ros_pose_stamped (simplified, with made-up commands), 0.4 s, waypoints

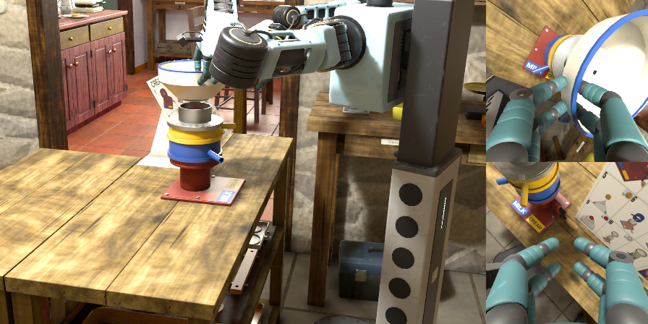R 459 -72 264, 21 50 -84, 92 -39 -1, 18, tips 18 -17 131, 19 17 131, -19 17 131, -19 -17 131. L 389 243 331, 34 -22 -91, 76 -50 41, 0, tips 19 7 130, 19 -6 130, -19 -6 130, -19 8 131. Base. Camera -511 1436 631, 52 -79 -33, -83 -56 2
right_pose: {position: {x: 0.4593, y: -0.0717, z: 0.2640}, orientation: {x: -0.800, y: -0.528, z: -0.235, w: 0.159}}
right_gripper: {position: 0.0176}
right_thumb: {thumb_x: 0.0185, thumb_y: -0.0172, thumb_z: 0.1314}
right_index: {index_x: 0.0186, index_y: 0.0167, index_z: 0.1309}
right_middle: {middle_x: -0.0186, middle_y: 0.0172, middle_z: 0.1311}
right_ring: {ring_x: -0.0186, ring_y: -0.0171, ring_z: 0.1313}
left_pose: {position: {x: 0.3891, y: 0.2433, z: 0.3315}, orientation: {x: 0.861, y: 0.464, z: 0.100, w: 0.183}}
left_gripper: {position: 0.0000}
left_thumb: {thumb_x: 0.0186, thumb_y: 0.0067, thumb_z: 0.1304}
left_index: {index_x: 0.0186, index_y: -0.0064, index_z: 0.1298}
left_middle: {middle_x: -0.0186, middle_y: -0.0057, middle_z: 0.1296}
left_ring: {ring_x: -0.0186, ring_y: 0.0075, ring_z: 0.1306}
base: {forward: 0.0000, left: 0.0000, turn_left: 0.000}

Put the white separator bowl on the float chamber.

right_pose: {position: {x: 0.4592, y: -0.0713, z: 0.2640}, orientation: {x: -0.799, y: -0.529, z: -0.237, w: 0.158}}
right_thumb: {thumb_x: 0.0185, thumb_y: -0.0177, thumb_z: 0.1314}
right_index: {index_x: 0.0186, index_y: 0.0166, index_z: 0.1310}
right_middle: {middle_x: -0.0186, middle_y: 0.0173, middle_z: 0.1310}
right_ring: {ring_x: -0.0186, ring_y: -0.0172, ring_z: 0.1312}
left_pose: {position: {x: 0.3891, y: 0.2433, z: 0.3135}, orientation: {x: 0.861, y: 0.463, z: 0.105, w: 0.184}}
left_thumb: {thumb_x: 0.0187, thumb_y: -0.0237, thumb_z: 0.1079}
left_index: {index_x: 0.0186, index_y: 0.0316, index_z: 0.0998}
left_middle: {middle_x: -0.0186, middle_y: 0.0323, middle_z: 0.0966}
left_ring: {ring_x: -0.0186, ring_y: -0.0345, ring_z: 0.0896}
base: {forward: 0.0000, left: -0.0001, turn_left: 0.000}
